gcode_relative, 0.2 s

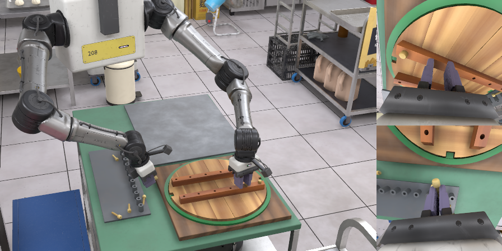R 460 -43 940, -1 30 -95, 100 0 -1, 6. L 610 247 924, 0 0 -100, 0 -100 0, 24. Base. Camera 1705 -666 1982, -73 46 -51, 52 85 1

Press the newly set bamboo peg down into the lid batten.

T1 G91 G1 X29.8 Y46.9 Z13.5 A8.1 B-0.4 C0.0 S0.5
T2 G91 G1 X-4.6 Y-9.2 Z22.3 A-3.5 B0.2 C0.2 S24.5
